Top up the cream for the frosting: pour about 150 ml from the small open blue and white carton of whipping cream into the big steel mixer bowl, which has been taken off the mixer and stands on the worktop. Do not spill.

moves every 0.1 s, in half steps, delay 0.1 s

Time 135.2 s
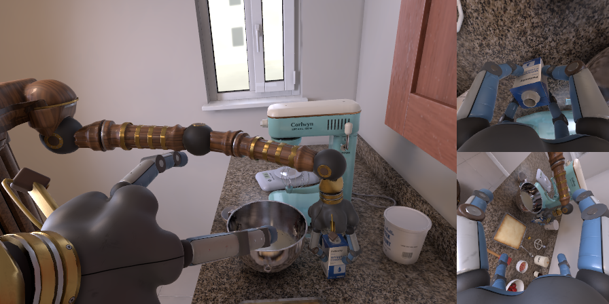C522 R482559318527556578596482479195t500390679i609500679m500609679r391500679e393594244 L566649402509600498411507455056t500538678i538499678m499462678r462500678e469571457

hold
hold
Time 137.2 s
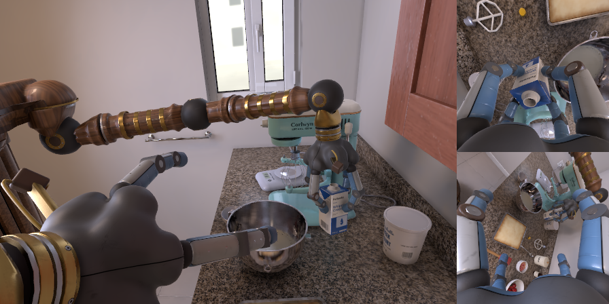C522 R482559318527556578596482479195t500390679i609500679m500609679r391500679e393594244 L562605402508599488419500442053t500537678i537500678m500464678r464500678e469552468

L439482511472474502500
L429490510472476502500
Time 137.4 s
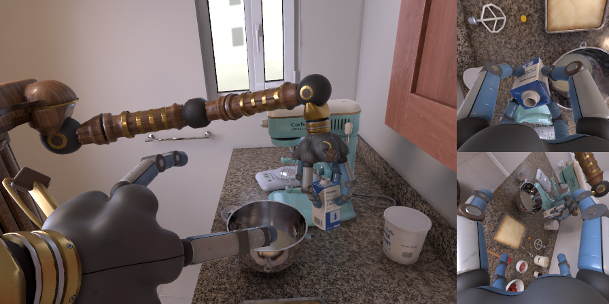C522 R482559318527556578596482479195t500390679i609500679m500609679r391500679e393594244 L557602403509597480425493434053t500537678i537500678m500464678r464500678e468555479

L419496511472476500500
L407504510474476500500e458572595
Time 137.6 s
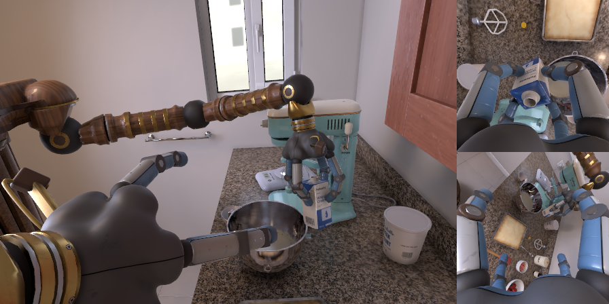C522 R482559318527556578596482479195t500390679i609500679m500609679r391500679e393594244 L547601403512594469433485427053t500537678i537500678m500464678r464499677e462563497

L399508510474478500500
L401512508476484498500
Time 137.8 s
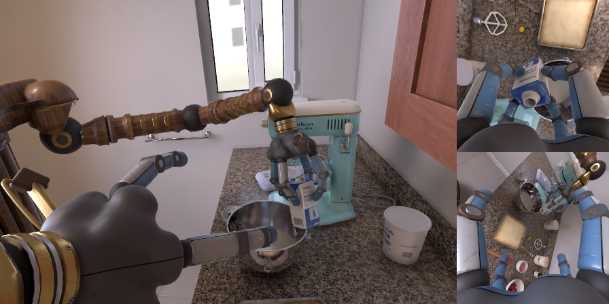C522 R482558318527556578596482479195t500390679i609500679m500609679r391500679e393594244 L540601404516592464439480423053t500537678i537500678m500464678r464498677e460567503

L411516505476488498500r513499495
L444516499470494498500
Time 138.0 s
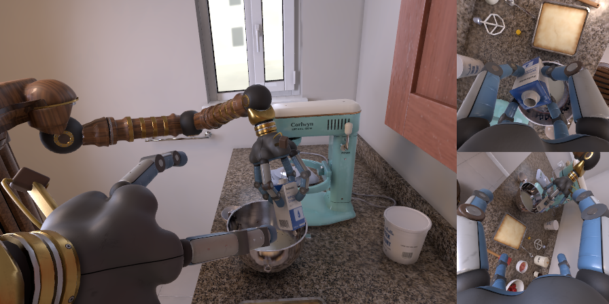C522 R482558318527556578596482480195t500390679i609500679m500609679r391500679e393594244 L527602405521587456445473421053t500537678i537500678m500464678r464498677e451578516

L476514496466500495500
L495514494464502493500
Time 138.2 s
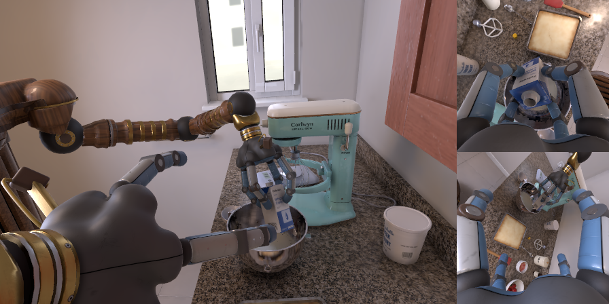C522 R482558318527556578596482479195t500390679i609500679m500609679r391500679e393594244 L522604404523581446446465424053t500537678i537500678m500464678r464498677e446587520

L499512494462502493500
L498510496462500493500
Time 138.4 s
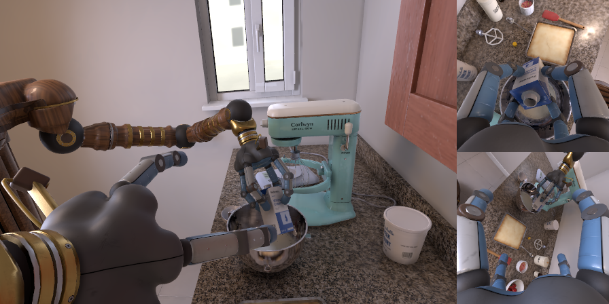C522 R482559318527556578596482479195t500390679i609500679m500609679r391500679e393594244 L522605403525573436444457429053t500536678i536500678m500464678r464498677e440597521

L496510498465500491500
L496504498469500491500
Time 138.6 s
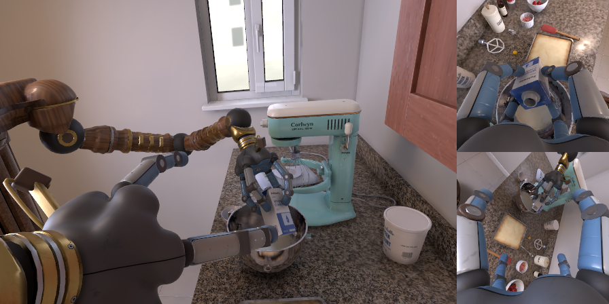C522 R482559318527556578596482479195t500390679i609500679m500609679r391500679e393594244 L523606402526565429443451434053t500536678i536500678m500464678r464498677e438602522

L498500500474500494500
L500496500480500496500t500489495i486501494m501514494r513500495
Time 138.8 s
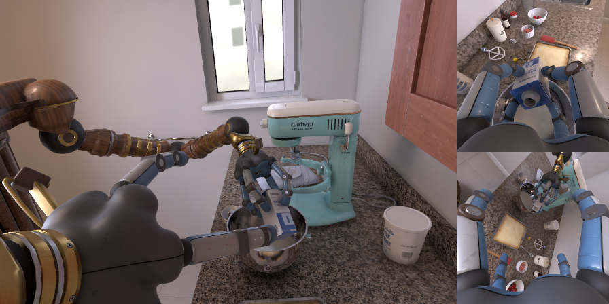C522 R482558318527556578596482479195t500390679i609500679m500609679r391500679e393594244 L523607402528555422442445440053t500536678i536500678m500464678r464498677e432611521

L500496502486500497500
hold
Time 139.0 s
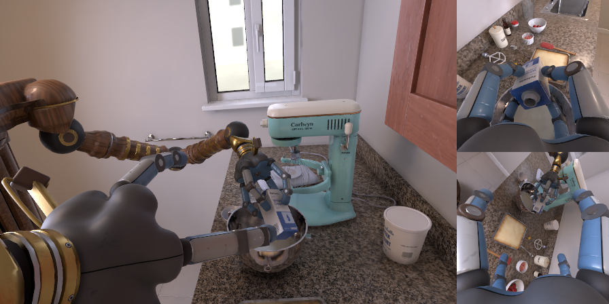C522 R482558318527556578596482479195t500390679i609500679m500609679r391500679e393594244 L523606401529549418441441444053t500536678i536500678m500464678r464499677e430615520

hold
L496498500498500500500
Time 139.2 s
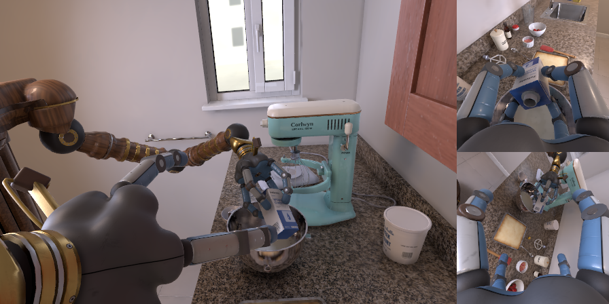C522 R482559318527556578596482479195t500390679i609500679m500609679r391500679e393594244 L523606402529546416440440446053t500536678i536499678m500464678r464499677e428617520

hold
L498496502498500500500
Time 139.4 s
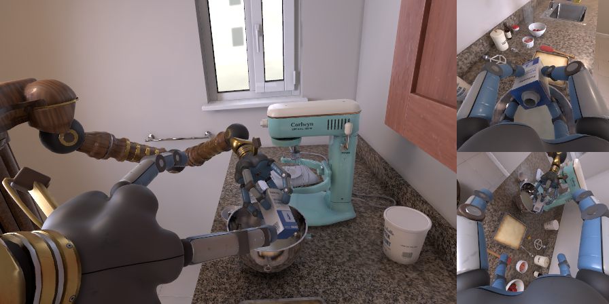C522 R482559318527556578596482479195t500390679i609500679m500609679r391500679e393594244 L523606401529546416440440446053t500536678i536499678m500464678r464499677e428617520

L498496500490500497500
L496496498482500495500
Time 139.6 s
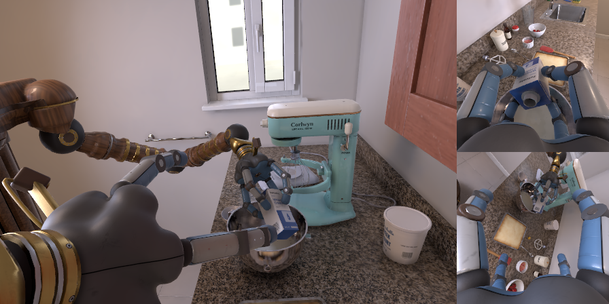C522 R482559318527556578596482479195t500390679i609500679m500609679r391500679e393594244 L523606401529546416441440447053t500536678i536499678m500464678r464499677e428618520

L496494498480500494500t500489496i485501494m500515494r515501494
L498492500482500495500
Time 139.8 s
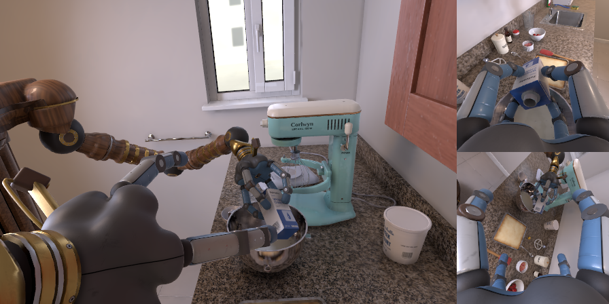C522 R482559318527556578596482479195t500390679i609500679m500609679r391500679e393594244 L523606401530540413439438450053t500536678i536499678m500464678r464499677e426622518

L498494502488500497500
hold
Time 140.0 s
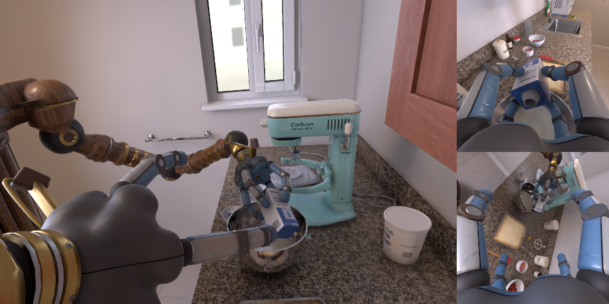C522 R482559318527556578596482479195t500390679i609500679m500609679r391500679e393594244 L523605400531533411438436455053t500536678i536499678m499464678r464499677e423627516

hold
hold
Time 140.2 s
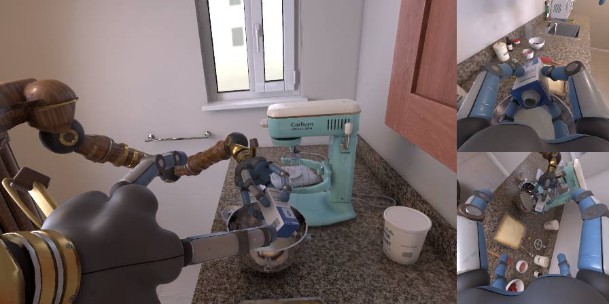C522 R482559318527556578596482479195t500390679i609500679m500609679r391500679e393594244 L523605400531532410438435456053t500536678i536499678m499464678r464499677e423627516

hold
L498498502
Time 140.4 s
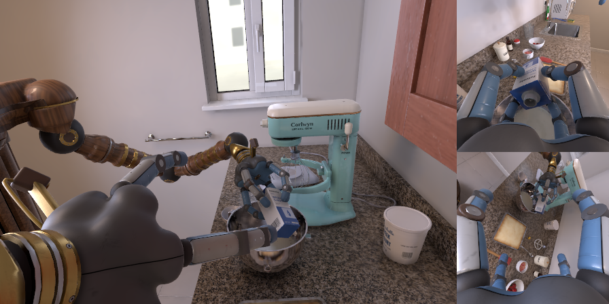C522 R482559318527556578596482479195t500390679i609500679m500609679r391500679e393594244 L523605400531532410438435456053t500536678i536499678m499464678r464499677e423627516

hold
hold
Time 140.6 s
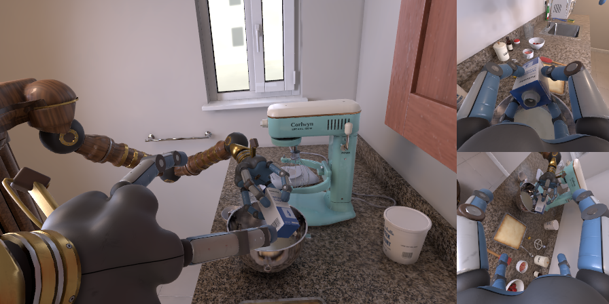C522 R482559318527556578596482479195t500390679i609500679m500609679r391500679e393594244 L523605401531532410438435456053t500536678i536499678m499464678r464499677e423627516

L498498502
hold
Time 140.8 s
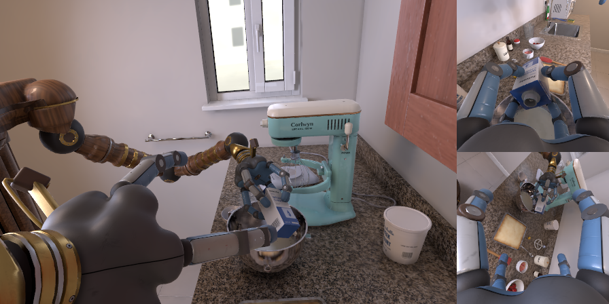C522 R482559318527556578596482479195t500390679i609500679m500609679r391500679e393594244 L523605401531532410438435456053t500536678i536499678m499464678r464499677e423627516

hold
hold
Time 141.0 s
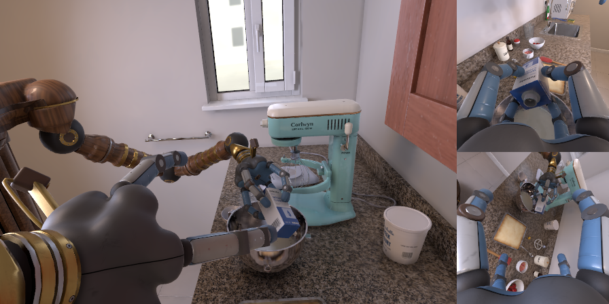C522 R482559318527556578596482479195t500390679i609500679m500609679r391500679e393594244 L523605401531532410438435456053t500536678i536499678m499464678r464499677e423627516

hold
hold
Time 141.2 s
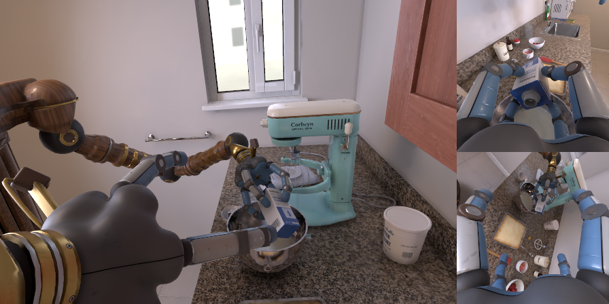C522 R482559318527556578596482479195t500390679i609500679m500609679r391500679e393594244 L523605401531532410438435456053t500536678i536499678m499464678r464499677e423627516

hold
hold
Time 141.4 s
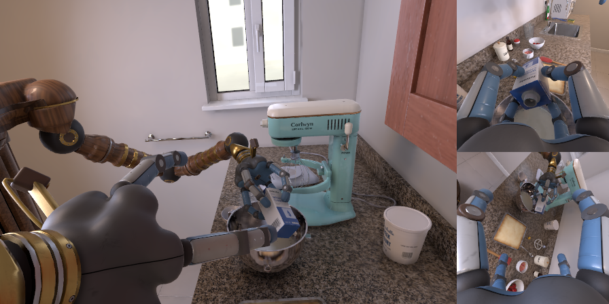C522 R482559318527556578596482479195t500390679i609500679m500609679r391500679e393594244 L523605401531532410438435456053t500536678i536499678m499464678r464499677e423627516

L498496502494498500500
L498492502490498497500
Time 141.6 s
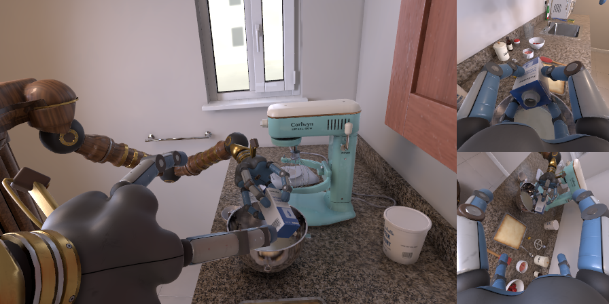C522 R482559318527556578596482479195t500390679i609500679m500609679r391500679e393594244 L523605401531531410438435456053t500536678i536499678m499464678r464499677e422628516

L498492504486500497500
L498494504486500497500
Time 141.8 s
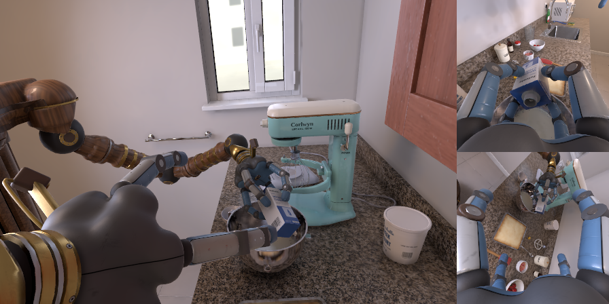C522 R482559318527556578596482479195t500390679i609500679m500609679r391500679e393594244 L523604401532528410438434458053t500536678i536499678m499464678r464499677e421629515

L498494502486500497500
L498492500486500495500
